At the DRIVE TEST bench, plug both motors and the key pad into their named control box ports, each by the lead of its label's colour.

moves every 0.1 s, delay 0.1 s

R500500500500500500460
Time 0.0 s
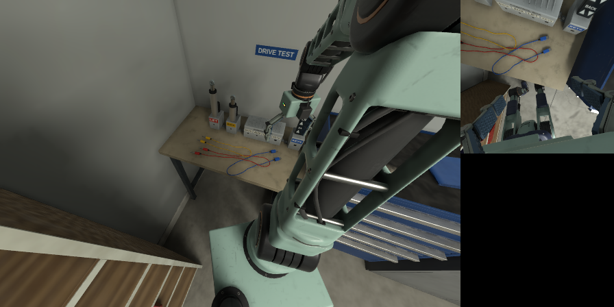C552 R558607360500600501598500520138e535497284

R501506504500503500460
R504516511500508500460
R506526518501517500460
R508533523502528500460
R508536524502535499460
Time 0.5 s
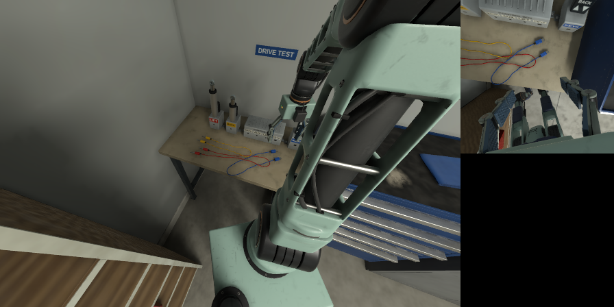C552 R559615366500600502600500500095e537498291

R508537525503537499460
R509538526503538499460
R509537526503538498469
R509537527503539497500
R509538526502539498500
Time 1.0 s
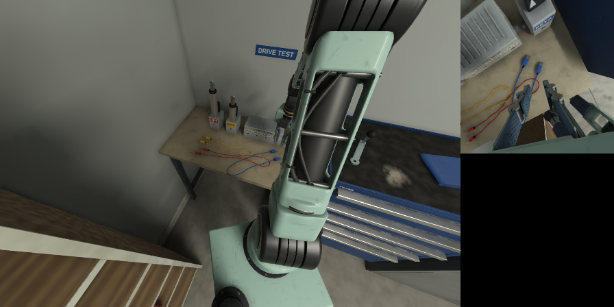C552 R564636380504600504576500435027e539507313

R509538526502537498500
R509536525502535497500
R508533523502528497500
R507528519501517498500
R505518512501508499500
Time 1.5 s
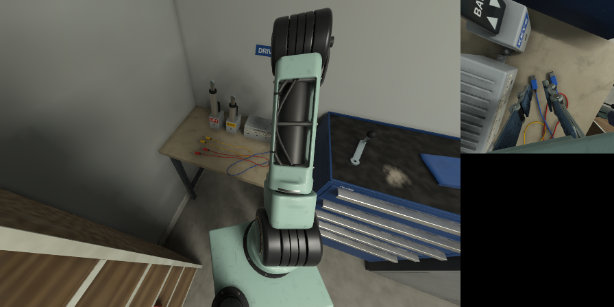C552 R569656393510600501524499403028e534523334

R501507505
hold
hold
hold
R498501500
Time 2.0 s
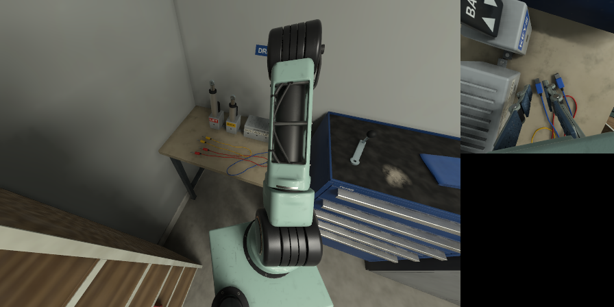C552 R570659395510599502519500402028e534528338

R496502500
R495503499500501500500
R496503499
R496503499
R495503499
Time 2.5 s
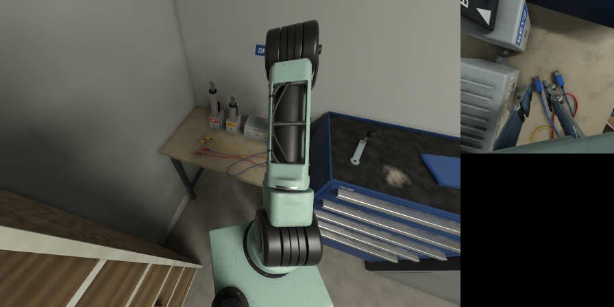C552 R567660395510599502519500402028e533528339

R495503499
R495502500500501500500
R495502500
R495503500
R496503499
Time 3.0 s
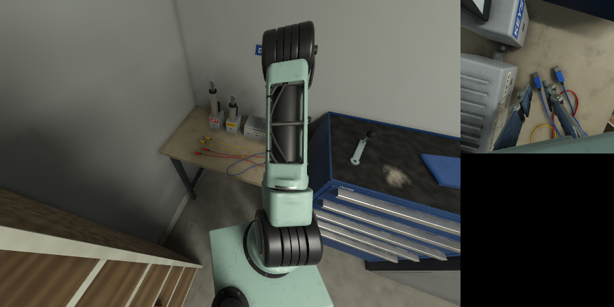C552 R565662395510599502518500402028e531528339

R496503499500501501500
R495503499
R497504500
R500505500
R502505500
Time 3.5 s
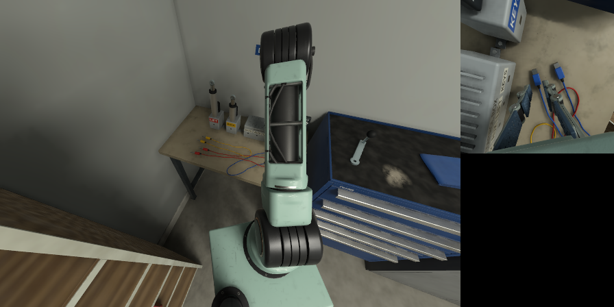C552 R563664394509600502517500401028e531529340

R502505500
R502505500
R502505499
R502505500
R502505500
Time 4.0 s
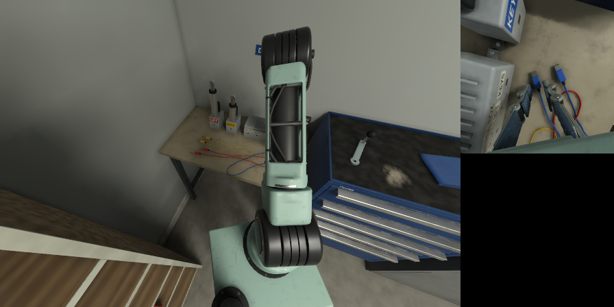C552 R564667394509600502517500401028e532531341

R503505500
R503505500
R502505500
R502505500
R502505500
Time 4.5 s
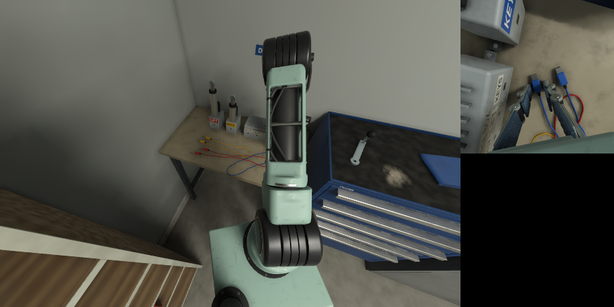C552 R565670394509600502517500401028e533533342

R502505500
hold
R501500500
hold
R500500500
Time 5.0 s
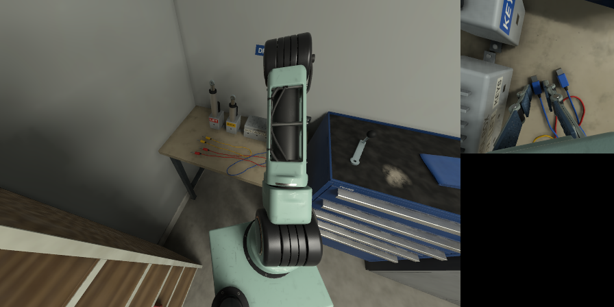C552 R566670394509600502517500401028e534533343

hold
hold
hold
R500500499500500500472
hold
hold
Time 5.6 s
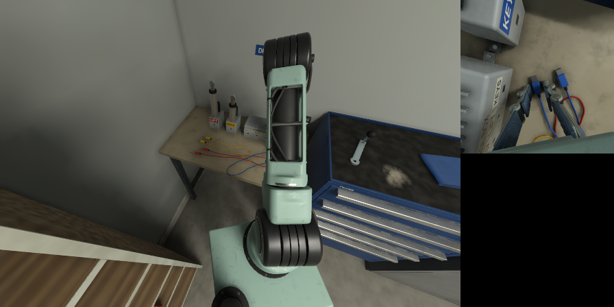C552 R566670394509600502517500401024e533533343

hold
hold
hold
hold
hold
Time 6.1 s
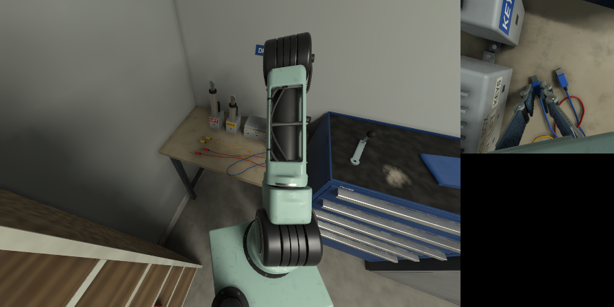C552 R566670394509600502517500401015e533533343

R500489500
R500478500500497500500
R499474498500486500500
R498477496500474500500
R496480494500468500500
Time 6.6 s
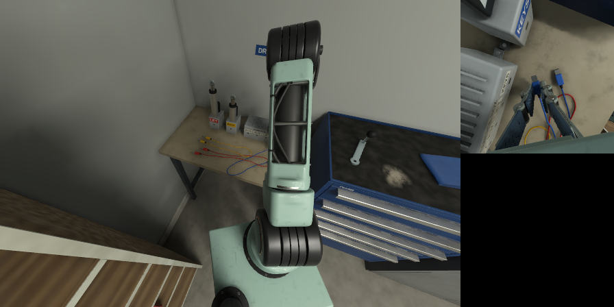C552 R566661394509600503531500405015e534528338

R494482493500466500500
R492487490499466500500
R490493488499466500500
R490504491500467501500
R491513497500469501500
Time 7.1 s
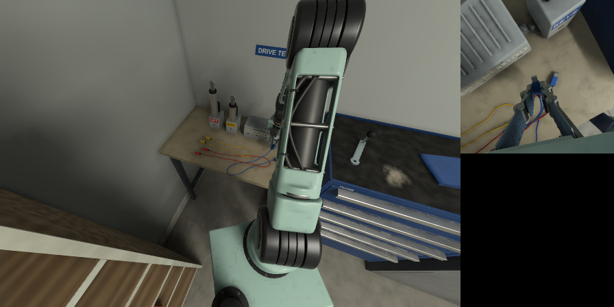C552 R561655389506599508582500443015e539518329

R496517506499480501500
R500516512
R501510509500499500500
R500503503
hold
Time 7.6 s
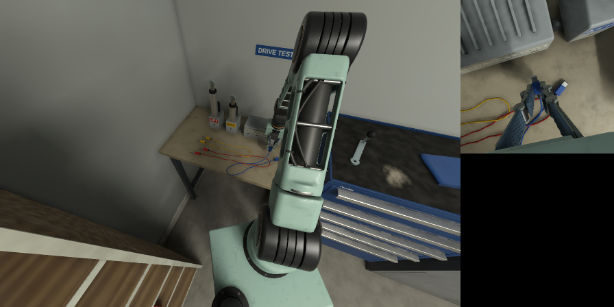C552 R560662391503600509594500465015e545523332

R500500500
R502500502
R510500510
R518500518
R518500520
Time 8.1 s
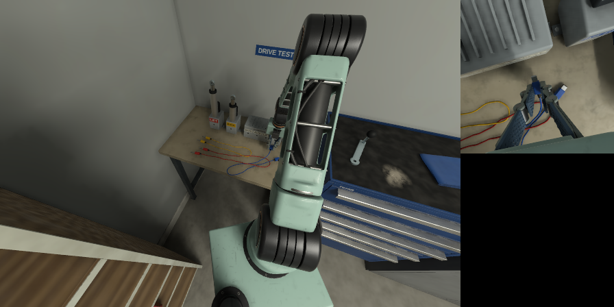C552 R564661396503600509593500464015e547525334

R513499518
R507499512
R504500508
R503500507
R502500506
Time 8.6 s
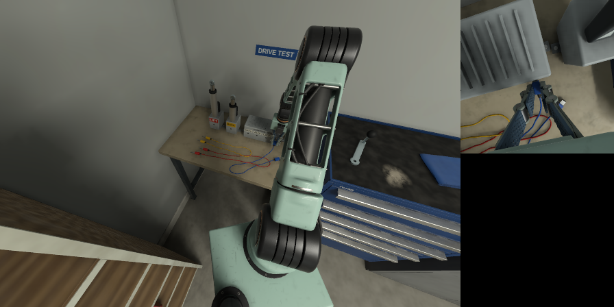C552 R568661402503600509593500464015e549528337

R502500505
R502500504501500499500
hold
hold
R504500511
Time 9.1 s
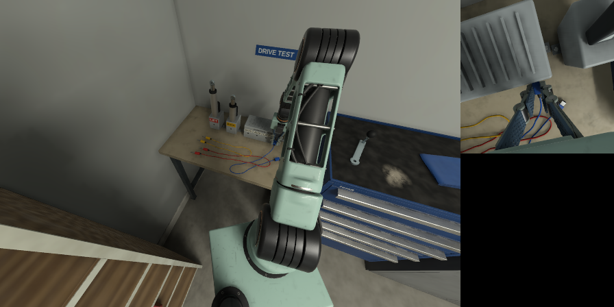C552 R568661403503600508593500464015e549529338

R507500518
R508500519
R508501521
R507501519
R507501518
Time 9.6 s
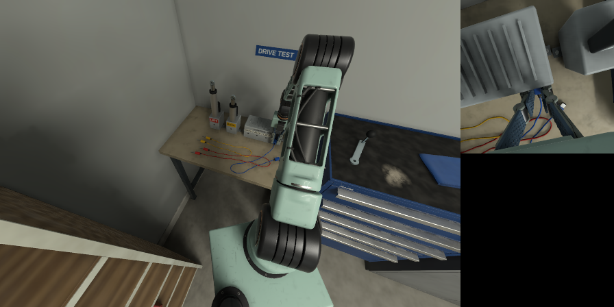C552 R569661406502600505594500465015e550532341

R505500512
R503500507
R501500503
R500500500
R500500500
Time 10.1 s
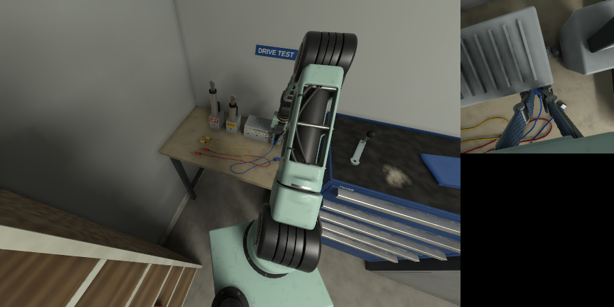C552 R569661405503600508594500465015e549531339

R500499500
hold
hold
R500499499
R499499498
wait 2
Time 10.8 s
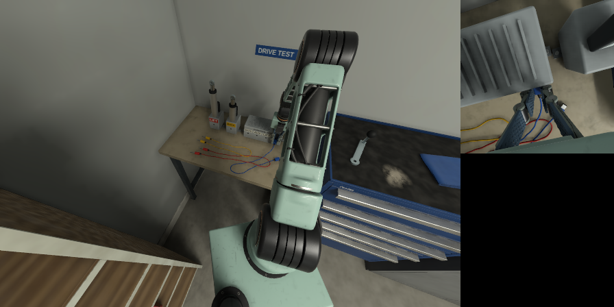C552 R569662404504600509594500465015e549530338

R500499500
hold
hold
hold
R500500500
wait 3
R500500500500500500513
hold
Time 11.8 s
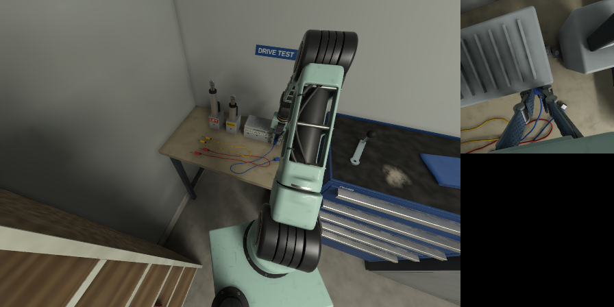C552 R569662404504600509593500464015e549530338

hold
hold
R500498498
R499488494
R498480488500502500500
